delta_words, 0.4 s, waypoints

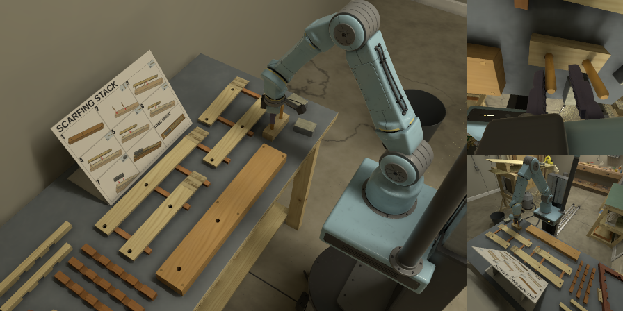R 133 1087 1054, 0 100 0, 19 0 98, 28. Base. Camera 1167, 0 77 64, 100 0 0

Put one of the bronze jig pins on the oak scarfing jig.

R right 0 close 28
